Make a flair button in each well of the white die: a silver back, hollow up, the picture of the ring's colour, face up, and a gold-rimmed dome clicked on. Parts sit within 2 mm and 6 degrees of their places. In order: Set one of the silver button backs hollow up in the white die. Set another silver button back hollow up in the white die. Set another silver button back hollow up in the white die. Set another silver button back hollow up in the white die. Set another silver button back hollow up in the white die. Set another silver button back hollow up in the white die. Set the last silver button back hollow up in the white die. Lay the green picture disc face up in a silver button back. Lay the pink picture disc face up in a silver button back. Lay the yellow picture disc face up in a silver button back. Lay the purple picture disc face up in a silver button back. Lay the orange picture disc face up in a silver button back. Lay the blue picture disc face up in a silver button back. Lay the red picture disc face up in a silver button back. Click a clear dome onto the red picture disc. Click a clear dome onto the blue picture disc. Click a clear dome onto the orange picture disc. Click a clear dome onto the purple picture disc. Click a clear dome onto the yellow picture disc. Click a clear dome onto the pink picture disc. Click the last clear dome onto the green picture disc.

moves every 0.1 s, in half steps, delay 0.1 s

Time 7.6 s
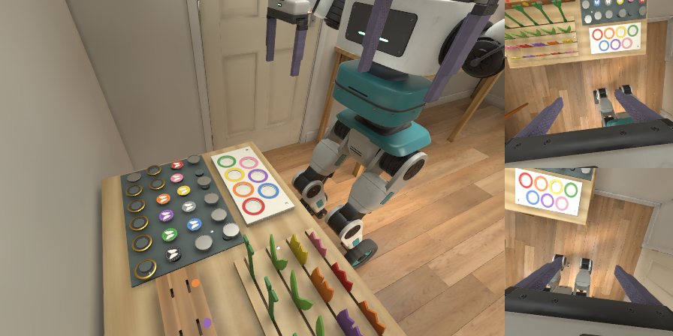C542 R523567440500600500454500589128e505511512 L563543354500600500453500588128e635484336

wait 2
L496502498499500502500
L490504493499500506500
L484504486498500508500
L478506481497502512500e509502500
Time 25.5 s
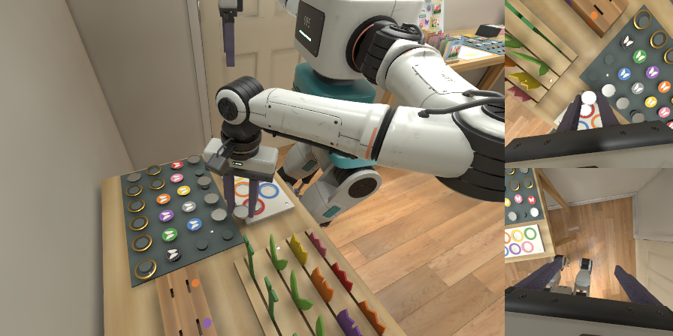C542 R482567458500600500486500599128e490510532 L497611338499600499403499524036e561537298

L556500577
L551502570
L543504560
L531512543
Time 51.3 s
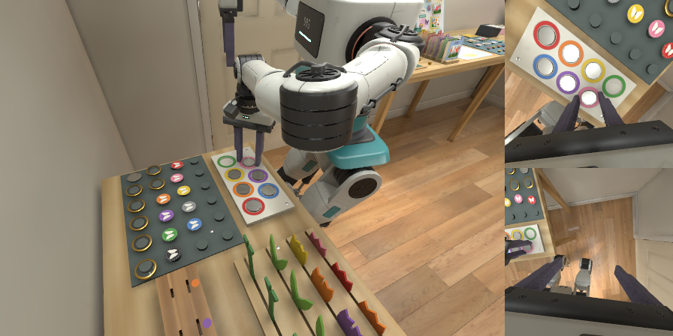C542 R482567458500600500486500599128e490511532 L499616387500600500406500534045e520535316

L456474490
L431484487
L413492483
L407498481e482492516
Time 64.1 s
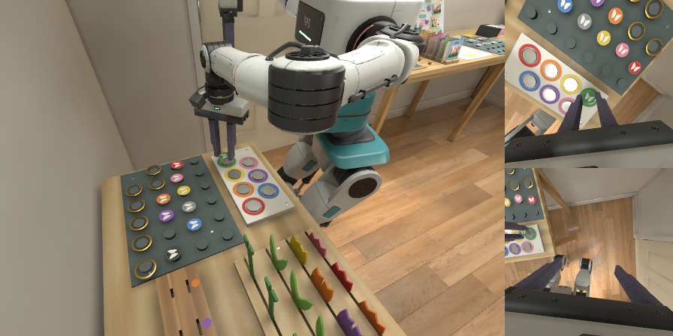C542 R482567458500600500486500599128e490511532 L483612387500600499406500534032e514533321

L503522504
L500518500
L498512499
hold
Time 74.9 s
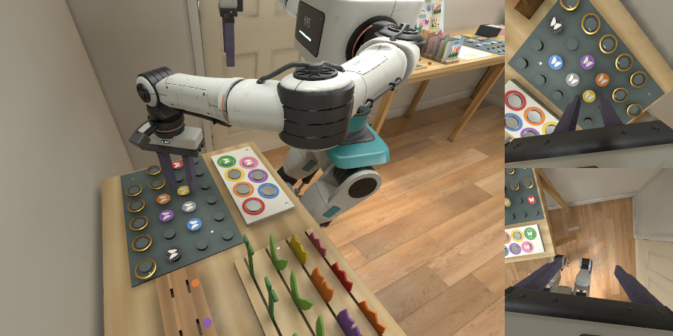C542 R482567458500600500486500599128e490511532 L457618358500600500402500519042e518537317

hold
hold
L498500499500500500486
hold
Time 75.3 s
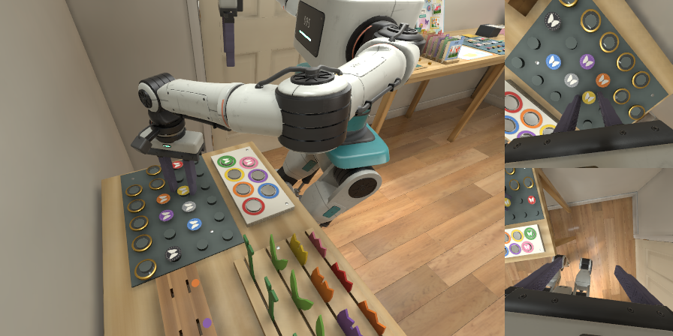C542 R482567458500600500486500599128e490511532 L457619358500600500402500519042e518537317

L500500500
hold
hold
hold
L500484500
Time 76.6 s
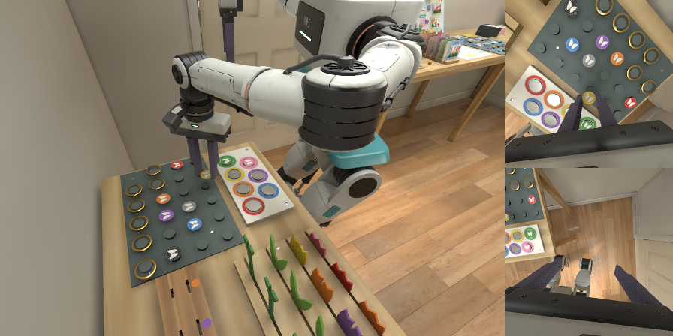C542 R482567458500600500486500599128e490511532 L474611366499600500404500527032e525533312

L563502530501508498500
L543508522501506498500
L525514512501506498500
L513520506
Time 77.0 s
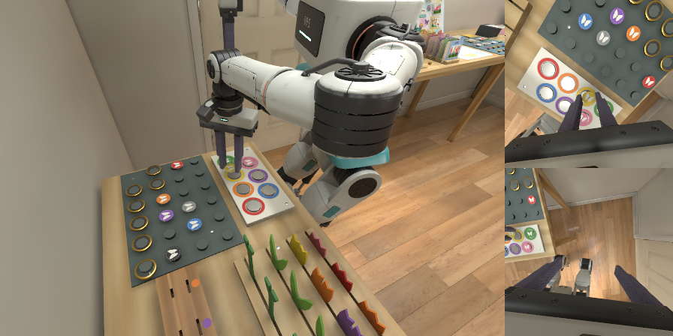C542 R482567458500600500486500599128e490511532 L488611373500600500405500533032e528534310

L504524502
L500518500
L500512500
L500506500
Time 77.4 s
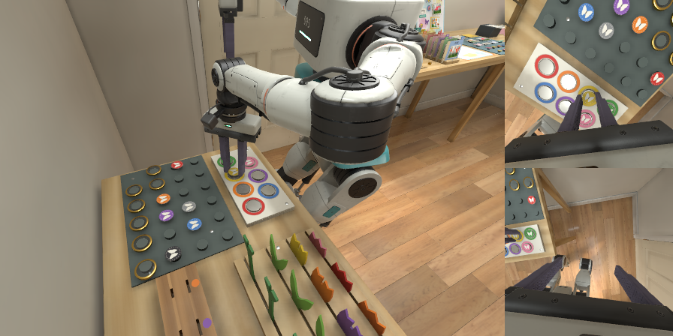C542 R482567458500600500486500599128e490511532 L489616374500600500406500534032e527536310

hold
hold
L500500500
L500500500500500500510
L500500500500500500507
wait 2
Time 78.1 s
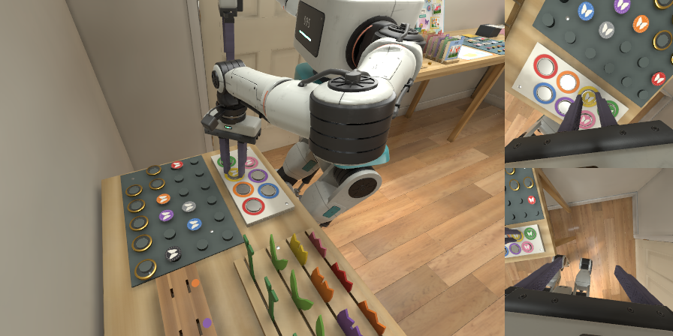C542 R482567458500600500486500599128e490511532 L489616374500600500406500534032e527536310

hold
hold
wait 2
L500488500
L497476496500500500506
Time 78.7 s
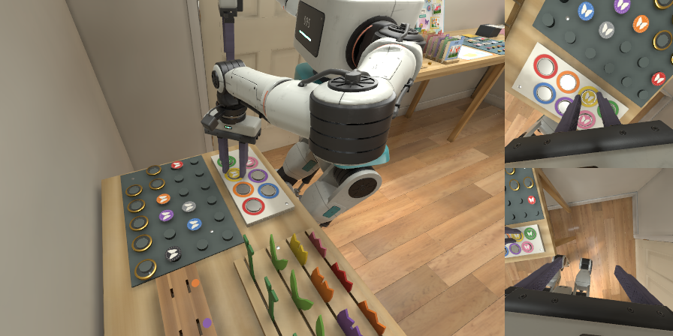C542 R482567458500600500486500599128e490511532 L489616374500600500406500534039e527536310

L482472483
L463478467
L444488449e505490498
L430496436e503490499
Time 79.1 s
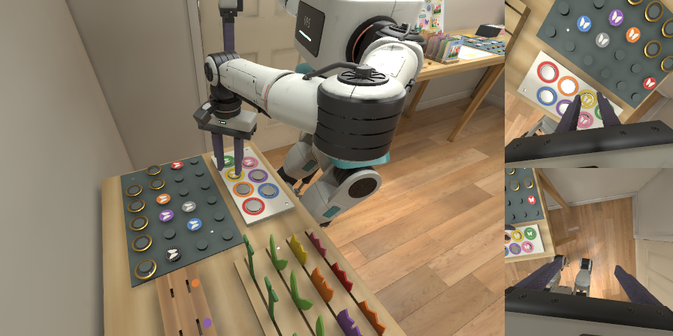C542 R482567458500600500486500599128e490511532 L485611370500600500406500534039e529534309

L424500431
L423500429
L423500429
L424500431
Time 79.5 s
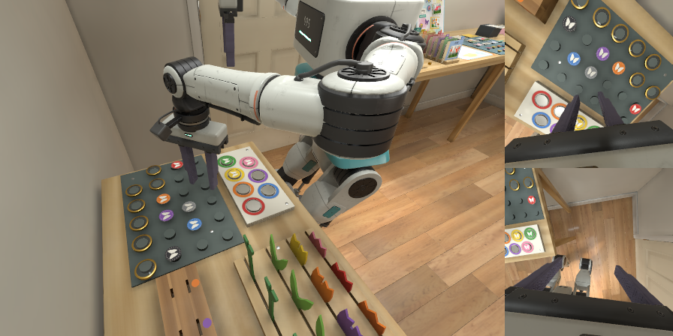C542 R482567458500600500486500599128e490511532 L469611355501600501406501534045e528533310

L431500439
L442502449
L458510463
L473516476
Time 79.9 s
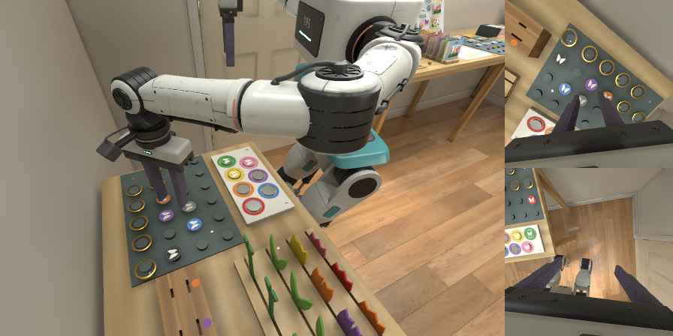C542 R482567458500600500486500599128e490511532 L453611340501600501406501534045e522535314

L487514490
L497510496
hold
hold
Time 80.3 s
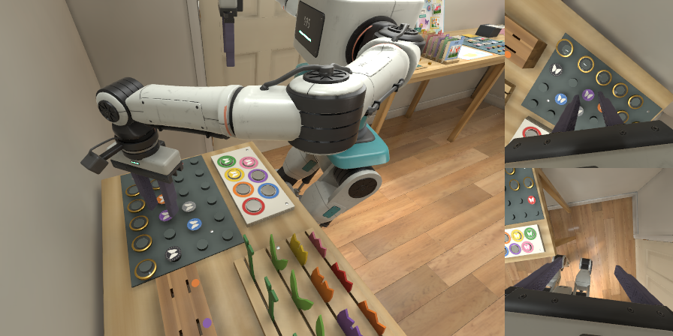C542 R482567458500600500486500599128e490511532 L451614338500600500406500534045e521536314

hold
hold
L500516500
L500528500
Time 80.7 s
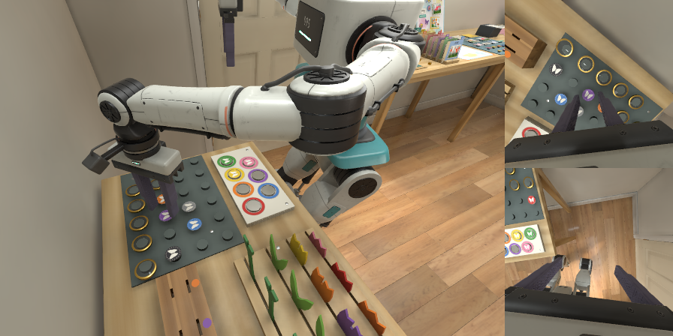C542 R482567458500600500486500599128e490511532 L451614338500600500406500534045e521536314

L500526500
L500514500
hold
hold
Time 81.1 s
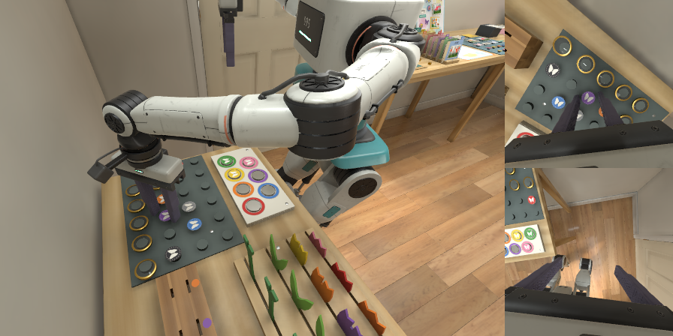C542 R482567458500600500486500599128e490511532 L451619338500600500406500534045e521538315

L500500500500500500483
hold
hold
hold
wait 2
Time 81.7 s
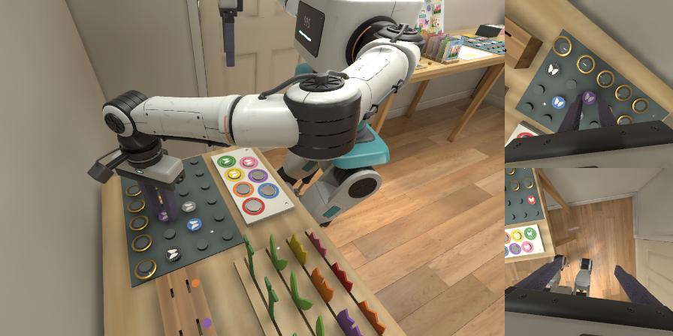C542 R482567458500600500486500599128e490511532 L451619338500600500406500534032e521538315

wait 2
L500484500
L503468504
L522466515
L545472528
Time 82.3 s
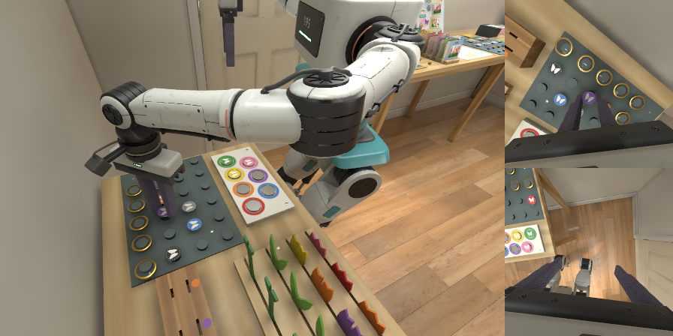C542 R482567458500600500486500599128e490511532 L451614339500600500406500534032e521537314

L565480540e539486474
L583490550e541486475
L591498556
L591500556
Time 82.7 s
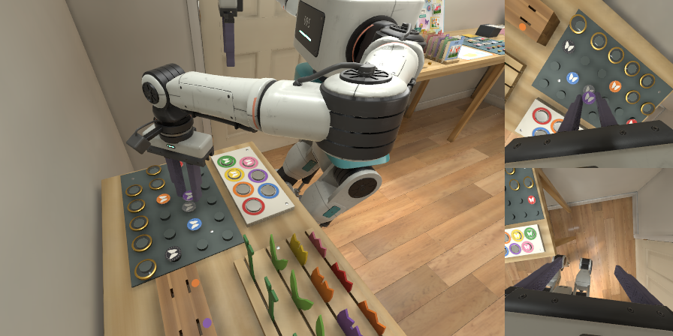C542 R482567458500600500486500599128e490511532 L469611350499600500406499534032e531534308

L591500556
L591502556
L591502556
L589500555
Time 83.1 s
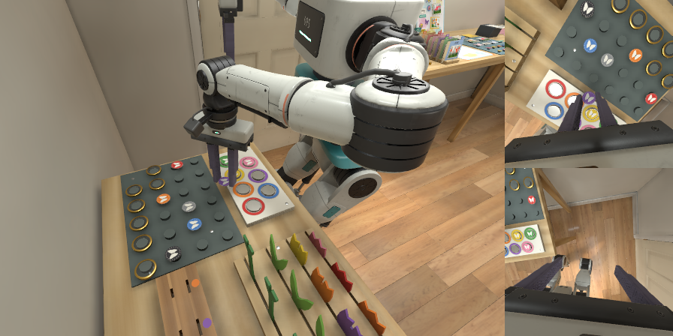C542 R482567458500600500486500599128e490511532 L487611361499600500406500534032e536534305

L580500551e506494496
L568502543
L549508532
L528516520
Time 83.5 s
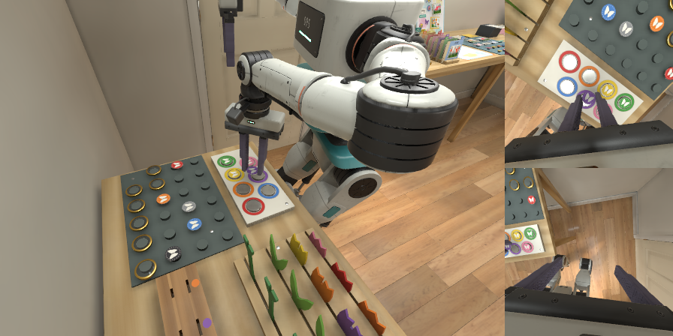C542 R482567458500600500486500599128e490511532 L504611371500600500406500534032e537534305

L514522509
L505522503
L500518500
L498512499
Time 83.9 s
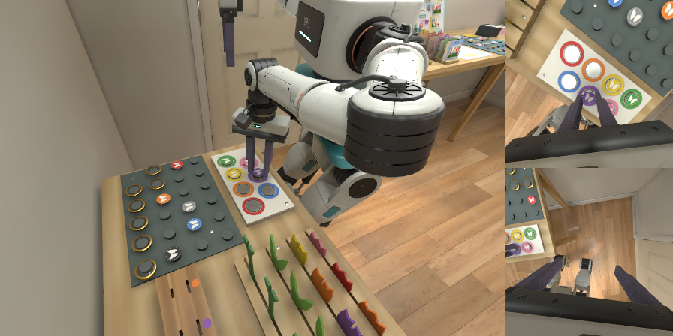C542 R482567458500600500486500599128e490511532 L506615373500600500406500534032e537536305

hold
hold
L500500500
hold
L500500500500500500510
L500500500500500500507
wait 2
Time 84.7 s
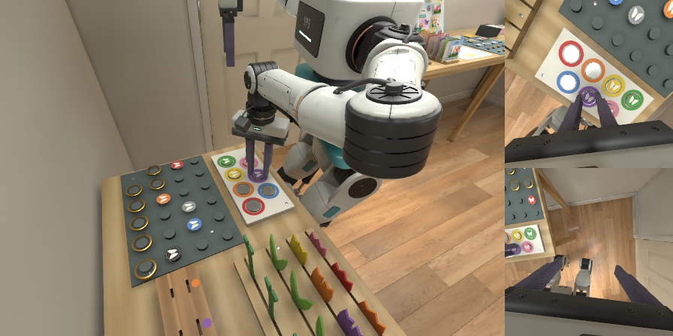C542 R482567458500600500486500599128e490511532 L506616373500600500406500534038e536536305

hold
hold
hold
hold
L500500500500484500500
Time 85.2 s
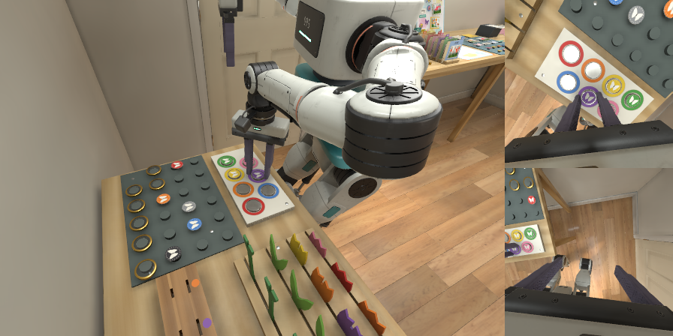C542 R482567458500600500486500599128e490511532 L506616373500600500406500534039e536536305

L500500500500468500500
L500500500500464500500
L502500501500462500500
L502500501500462500500
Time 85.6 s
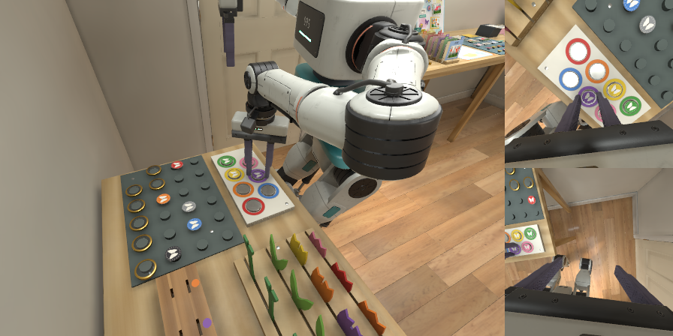C542 R482567458500600500486500599128e490511532 L506616373500600500401500516039e537537305

L500500500500464500500
L499500502500464500500e497498501
L499500502500462500500
L500500500500462500500
